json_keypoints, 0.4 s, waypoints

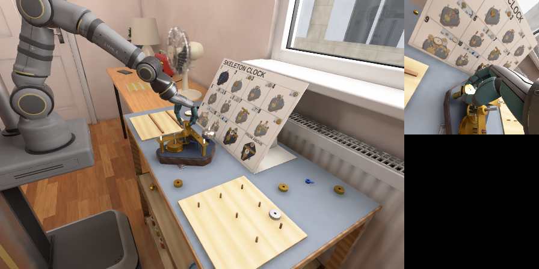R 495 -176 90, -1 1 -100, 91 -41 -1, 18, tips 13 25 104, 20 55 106, 5 56 105. Base. Camera 222 -797 428, 42 76 -50, 88 -48 1
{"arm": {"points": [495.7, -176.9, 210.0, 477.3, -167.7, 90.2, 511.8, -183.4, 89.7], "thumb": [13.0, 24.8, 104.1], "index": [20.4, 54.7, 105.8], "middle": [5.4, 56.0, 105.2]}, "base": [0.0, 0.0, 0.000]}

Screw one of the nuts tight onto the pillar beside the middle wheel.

{"arm": {"points": [495.6, -176.7, 211.2, 492.0, -165.2, 91.2, 498.3, -187.8, 91.1], "thumb": [14.2, 35.4, 101.4], "index": [18.8, 47.0, 103.6], "middle": [5.2, 49.9, 103.2]}, "base": [-0.1, 0.0, 0.000]}
